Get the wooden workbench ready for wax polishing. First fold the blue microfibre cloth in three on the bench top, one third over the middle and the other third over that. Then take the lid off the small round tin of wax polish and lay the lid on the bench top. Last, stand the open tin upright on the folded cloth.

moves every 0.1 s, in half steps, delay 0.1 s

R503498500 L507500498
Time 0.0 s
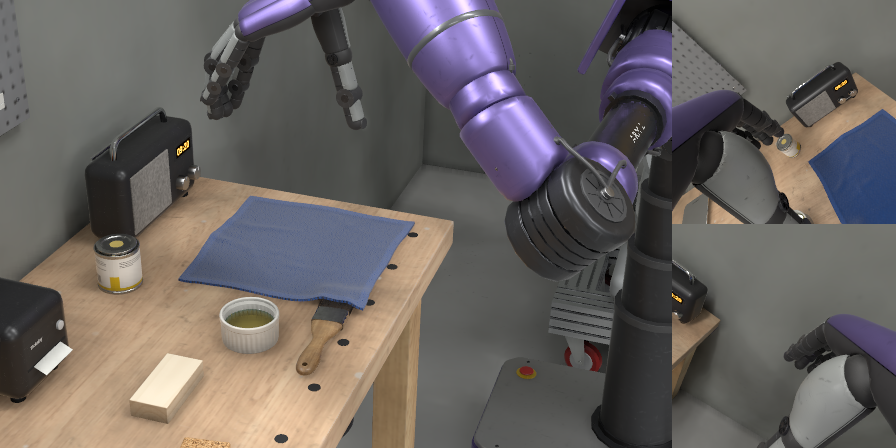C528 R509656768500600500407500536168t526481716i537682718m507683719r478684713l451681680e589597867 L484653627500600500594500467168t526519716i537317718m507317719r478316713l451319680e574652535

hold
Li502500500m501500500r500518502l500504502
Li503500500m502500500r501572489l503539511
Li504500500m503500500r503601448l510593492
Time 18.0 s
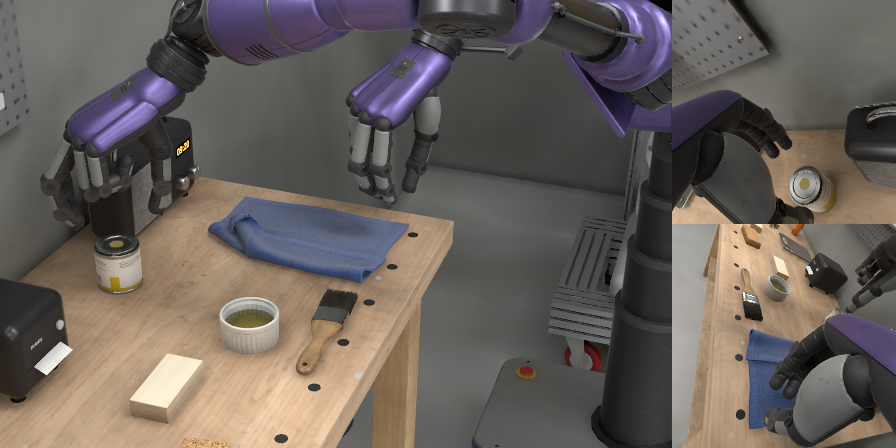C528 R527711679500600500421500439029t526554718i542610719m511610720r483571615l462568604e569627820 L414699635498600499595502531097t526478718i542355720m511355719r483430616l463431604e545590571

L566502530500496500500t500490500i500512500m500512500
L574504536499496499500t500492500i500512500m500512500
L578504537499496496500t500492500i500513500m500512500
L578504537500496494500t500491500i500513500m500512500
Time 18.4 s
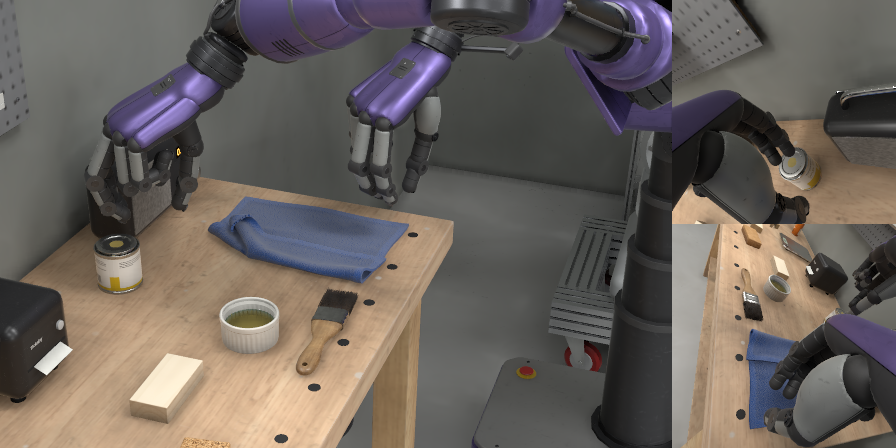C528 R527711679500600500421500439029t526554718i542610719m511610720r483571615l462569604e569627820 L428700642496600500594504535064t526464718i542373720m511373719r483430616l463431604e548589569

L580504535500496492500t500491500i500512500m500512500
L580506535500496492500t500490500i499506500m500505500
L580506538500496492500t500501500i499501500
L578506537500496492500t501491498i499507499m500506498r500500498l500500499
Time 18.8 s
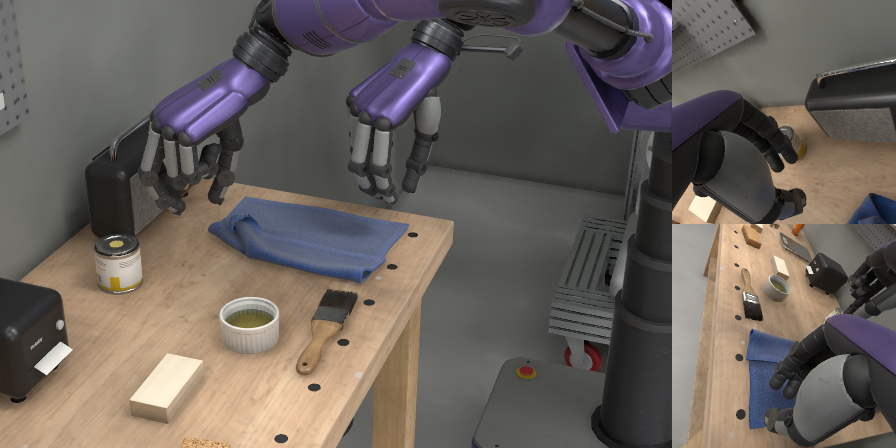C528 R527711679500600500421500439029t526554718i542610719m511610720r483571615l462568604e569627820 L445701651496600500592504538041t526452718i541386720m511384719r483430616l463431604e550586568

L578504537498496493500t500497500i500502500m500503500r499500500l500500501
L580506538498496493500t500491499i500504499m500504499r500500499l500500499
L580506538501496493500t501480495i499509497m500509497r500499495l501499496
L577506536501496493500t500501500i500498500m500499500r500500501l501500500
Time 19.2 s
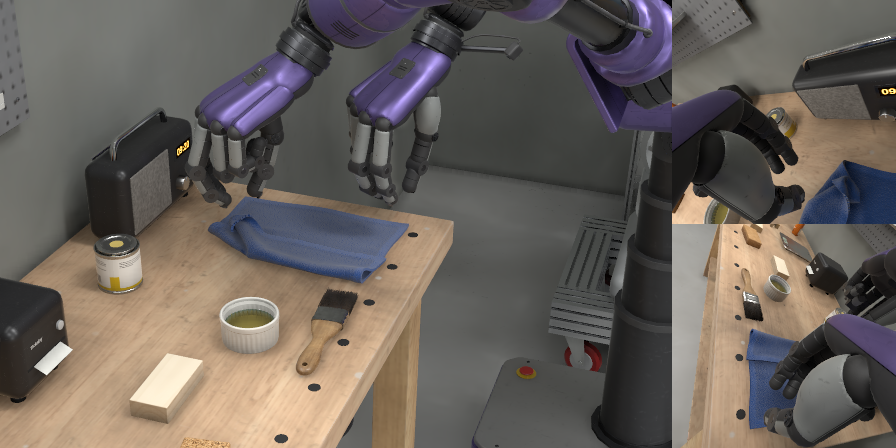C528 R527711679500600500421500439029t526554718i542610719m511610720r483571615l462568604e569627820 L462702659497600500591503542029t527445717i541391719m511389718r483430615l462431603e551581571

L570504531498496493500t499508502m500496502r500500502
L553504526498498493500i501493502
L534502516l500500501
L518502507
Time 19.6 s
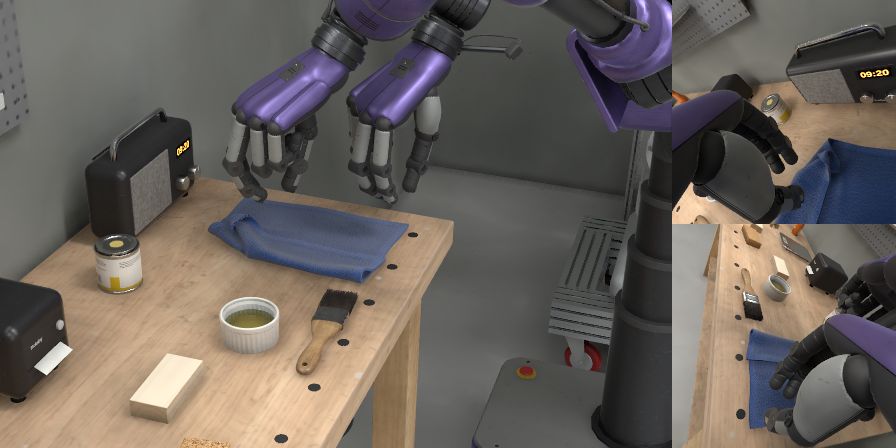C528 R527711679500600500421500439029t526554718i542610719m511610720r483571615l462568604e569627820 L475703666497600499589503545034t526448717i541388719m511388719r483430615l463431604e550577576

hold
L501498499501500496500
hold
Lt500499500i500501500
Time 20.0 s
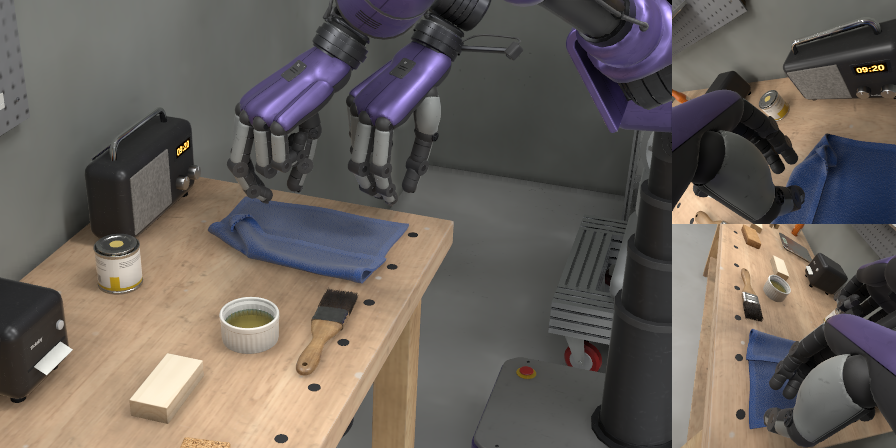C528 R527711679500600500421500439029t526554718i542610719m511610720r483571615l462568604e569627820 L476704666500600500590500545035t526449717i541387719m511388719r483430616l463431604e549577577

L500500500500506500500t501496499i500502499m500502499r500500499l501500499
L493504502500512500500t500499500i500501500m500501500r499500500l501500500
L484512502500520500500t501496499i500502499m500502499r500500499l500500499
L477516503501528501500t501492498i499504499m500504499r500500495l500499496
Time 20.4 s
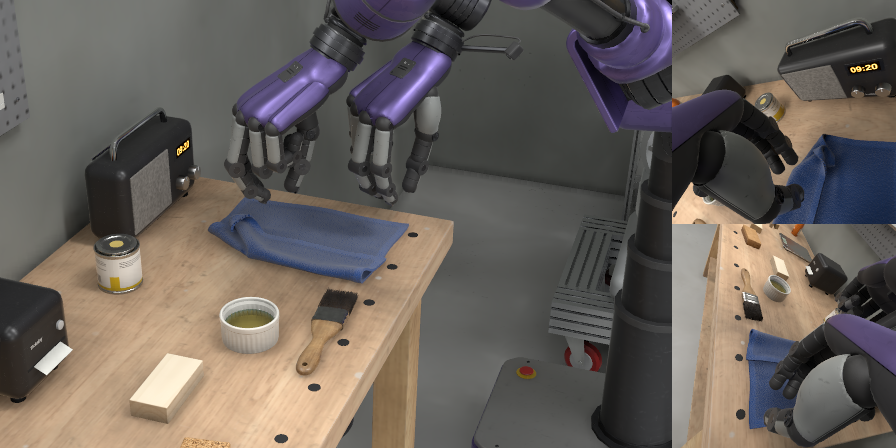C528 R527711679500600500421500439029t526554718i542610719m511610720r483571615l462568604e569627820 L474704666501600499592500538031t526447717i541389719m511389719r482430615l463431604e550578576

L475518503501534501500t501487497i499506499m500506498l501499495
L472516503501536501500t501491498r500500495l502499496
L470516505503536503500t499509502i501496501m500496501r500500504l500500503
L472518506504534504500t499512503r500500504l500502505
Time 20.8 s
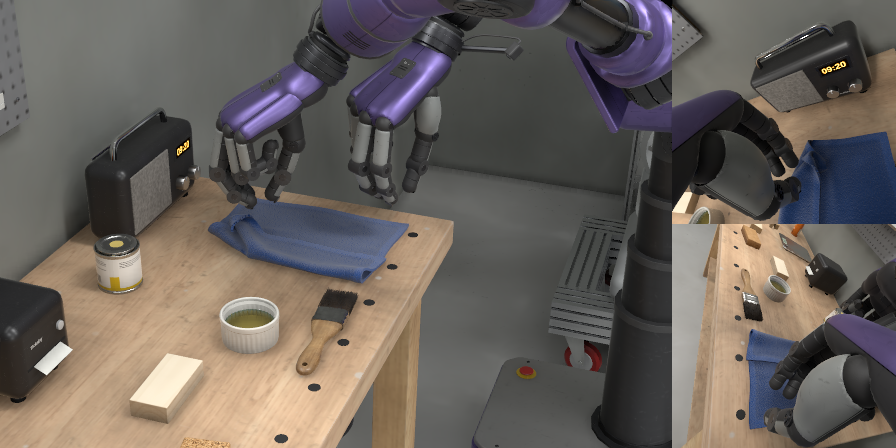C528 R527711679500600500421499439029t526554718i542610719m511610720r483571615l462568604e569627820 L468709668502600498599498512014t528435714i540395718m511394717r483430610l463430599e550583570

L472518503504534504500r500500504
L472518503504534504500m500499501r500500502l501500502
L472516503504534504500
L473516505504534504500
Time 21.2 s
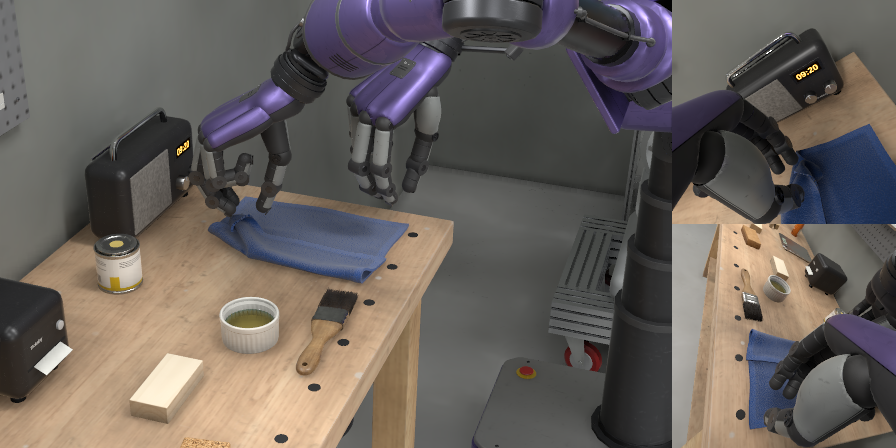C528 R527711679499600500421499439029t526554718i542610719m511610720r483571615l462568604e569627820 L461714669502600498599498484031t526447717i542389719m511389719r483430615l463432604e551590565

L476520502504528504500
L483526500504520504500
L492530500504510504500
L499530499
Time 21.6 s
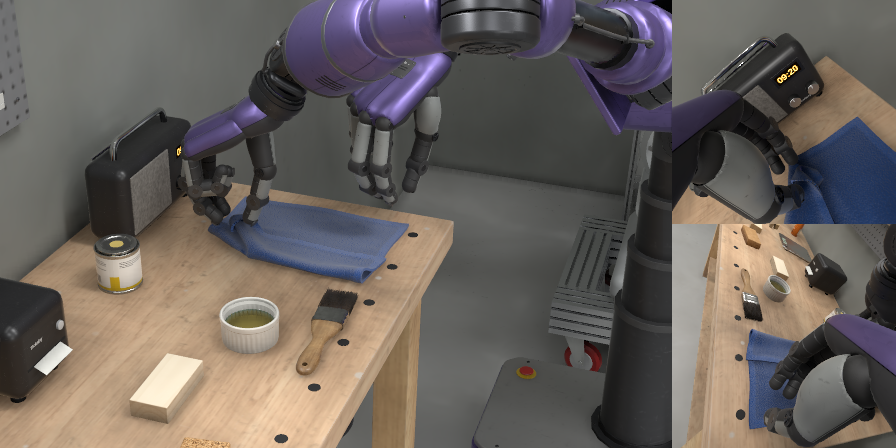C528 R527711679499600500421499439029t526554718i542610719m511610720r483571615l462568604e569627820 L456720670502600498593497464032t526447717i542389719m511389719r483430616l463431604e550593563

L503522497
L504512499
L503504500
hold
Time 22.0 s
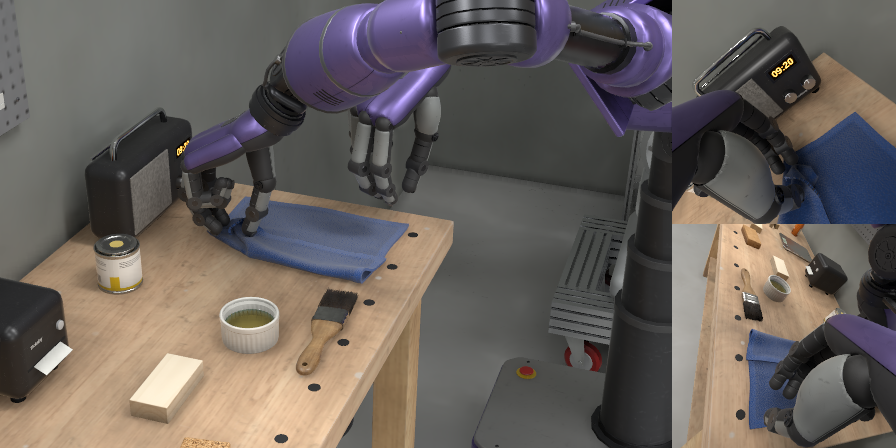C528 R527711679500600500421500439029t526554718i542610719m511610720r483571615l462568604e569627820 L456725670501600500594499465032t526447717i542389719m511389719r483430616l463431604e549597563

hold
Lt500496500i500503500m500504500
Lt500495500i500504500m500505500
Li500504500m500505500
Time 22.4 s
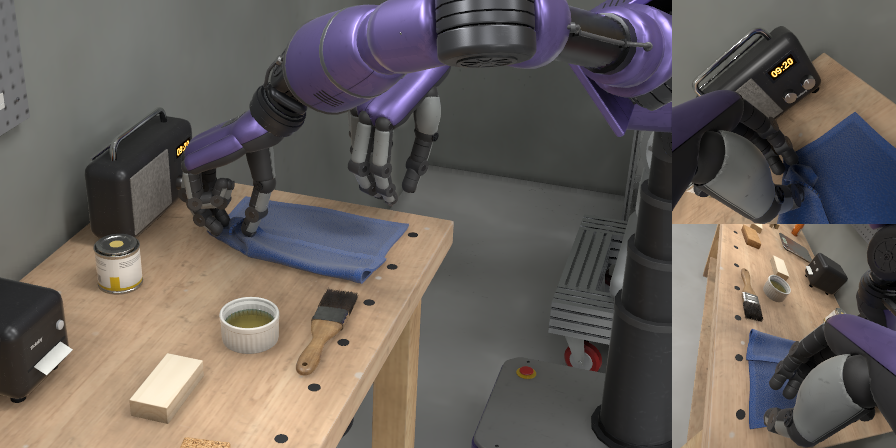C528 R527711679500600500421500439029t526554718i542610719m511610720r483571615l462568604e569627820 L456725670501600500594499465028t526445718i542391719m511391719r483430616l463431604e549597563

Lt500496500i500504500m500505500
L503498497t500496500i500504500m500505500
Lt500496500i500504500m500505500
Lt500495500i500504500m500505500
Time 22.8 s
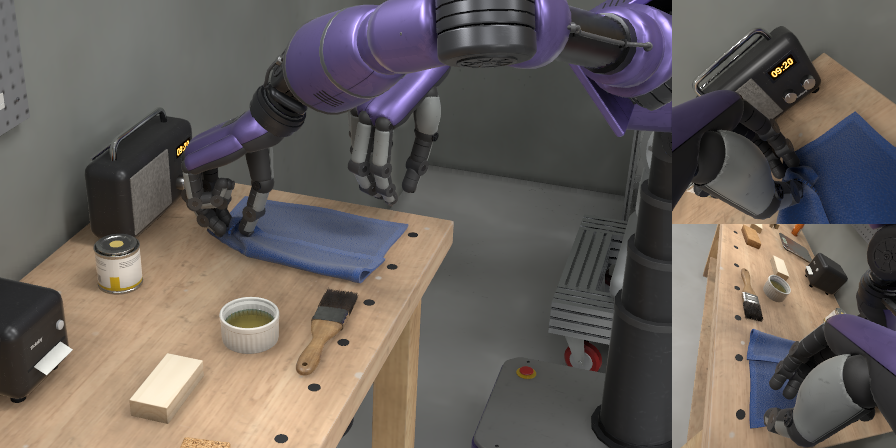C528 R527711679500600500421500439029t526554718i542610719m511610720r483571615l462568604e569627820 L456725670501600500594499465017t527441718i542396719m511398719r483430616l463431604e549597563

Lt500495500i500504500m500505500
Lt500495500i500505500m500506500
Lt500494500i500505500m500506500
Lt500494500i500505500m500506500
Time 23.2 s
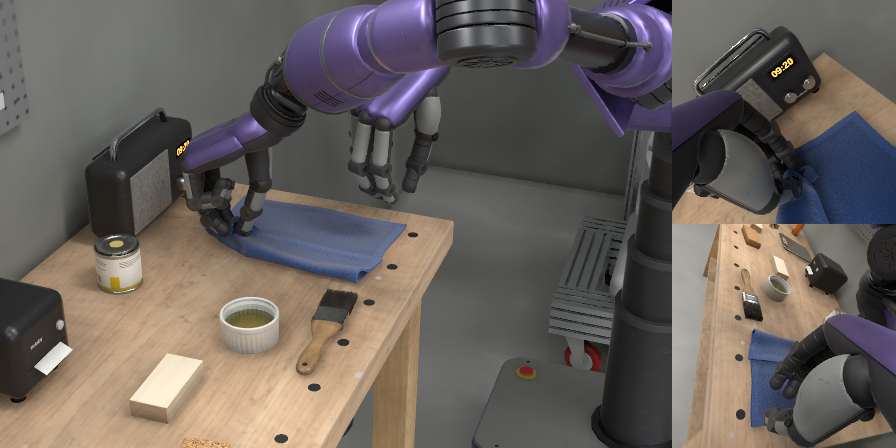C528 R527711679500600500421500439029t526554718i542610719m511610720r483571615l462568604e569627820 L456725670501600500594499465007t527436718i542401719m511405720r483430616l463431604e549597563

Lt500493499i500505500m500506499
Lt500495499i500506500m500505499
Lt500497499i499507499
Li499508499
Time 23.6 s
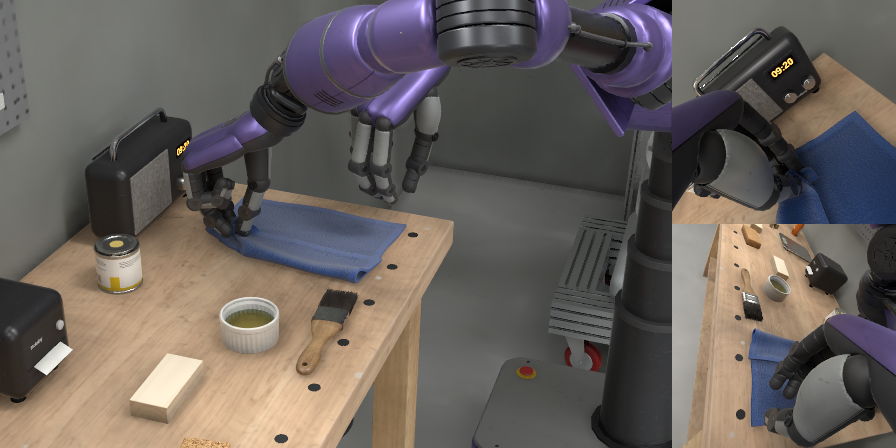C528 R527711679500600500421500439029t526554718i542610719m511610720r483571615l462568604e569627820 L456725670501600500594499465001t527435719i543405721m511410720r483430616l463431604e549597563

Lt501479493i497510496m499508495r500499498l500500498
Lt503462486i495517493m498516492r500500495l500500495
Lt505449478i494523489m498521488r500500495l501499495
Lr500500495l501499496
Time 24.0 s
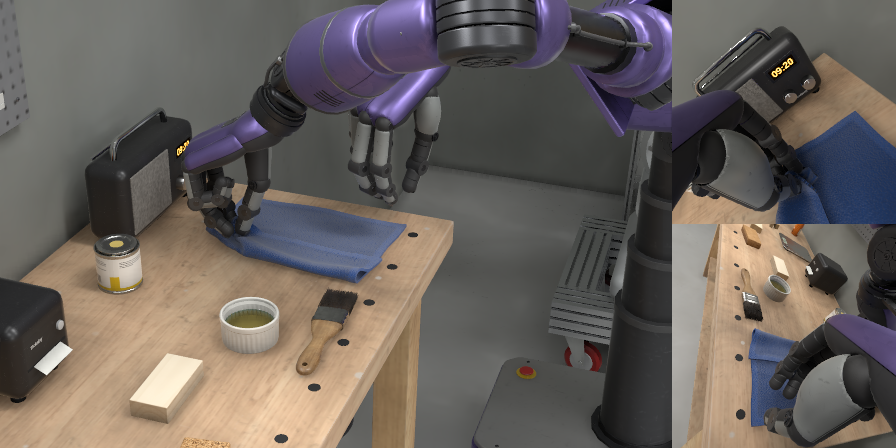C528 R527711679500600500421500439029t526554718i542610719m511610720r483571615l462568604e569627820 L456725670501600500594499465000t526433718i542408720m510413718r483430612l463431601e549597563

Lr500499495l501499496
Lm503508495r500499495l501499496
Lr499499495l501499496
Li491524490m502509495r499499495l500499496
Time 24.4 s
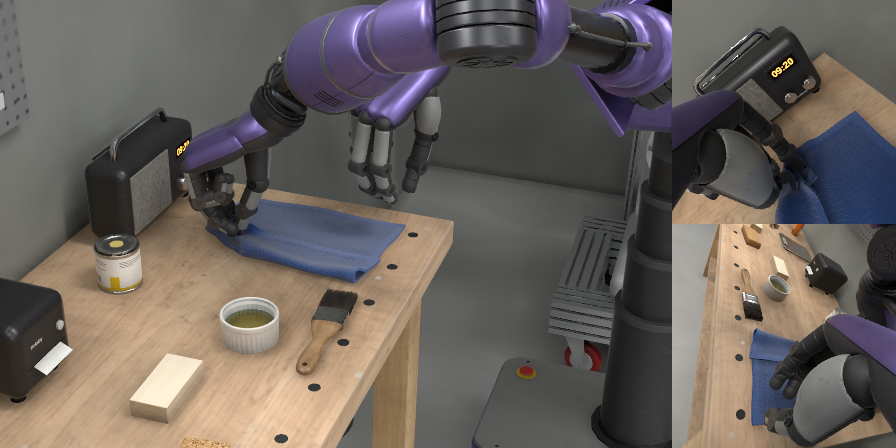C528 R527711679500600500421500439029t526554718i542610719m511610720r483571615l462568604e569627820 L456725670501600500594499465000t527428717i545406720m509421714r483429606l463429595e549597563

Lm499511494r499499495l500499496
Li490525489r500499496l500499496
Lr500498497l500499497
L501496499l500499498
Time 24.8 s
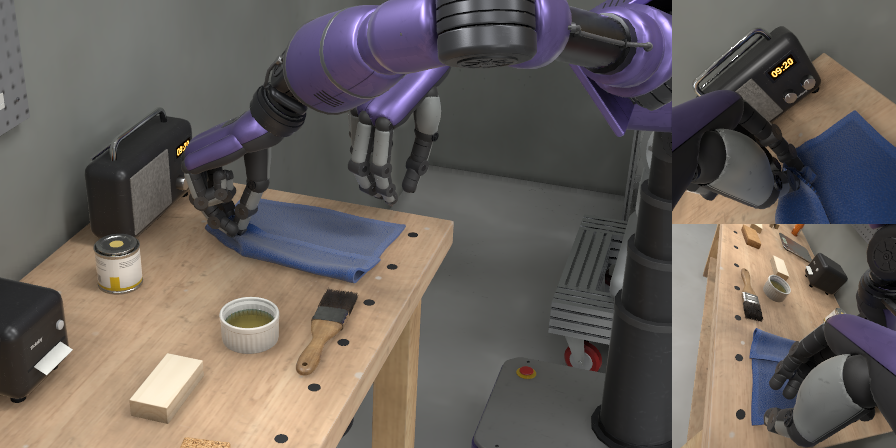C528 R527711679500600500421500439029t526554718i542610719m511610720r483571615l462568604e569627820 L456725670501600500594499465000t527427717i543405721m508422714r483428600l462428590e549597563

L500492497r499497499
L496486496r499497499
L489478495
L483468492
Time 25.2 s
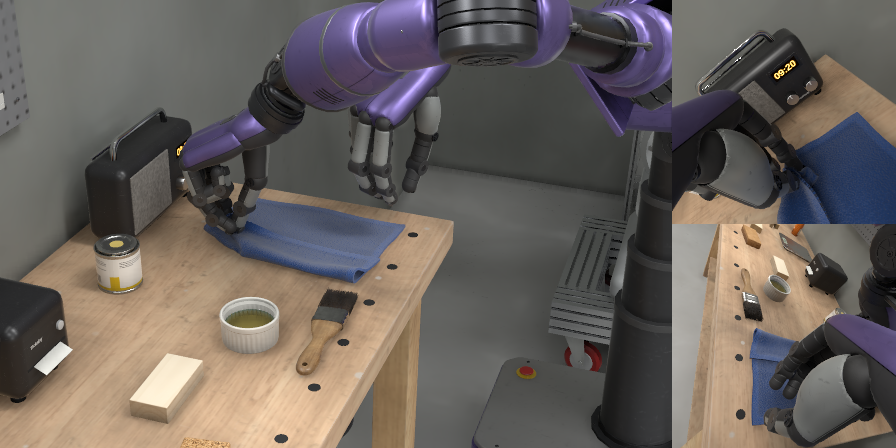C528 R527711679500600500421500439029t526554718i542610719m511610720r483571615l462568604e569627820 L455723670501600500594499465000t526427717i542405721m508422714r482425598l461427589e549597563

L479462490
L480460486
L484464479
L487466473
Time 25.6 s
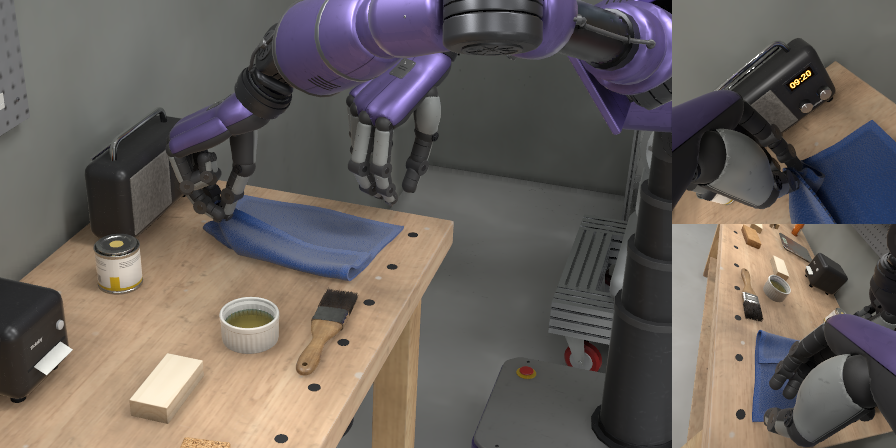C528 R527711679500600500421500439029t526554718i542610719m511610720r483571615l462568604e569627820 L450715668501600500593499464000t526427717i542405721m508422714r482425598l461427589e551593563

L491470469
L494474472
L497482480
L500490489
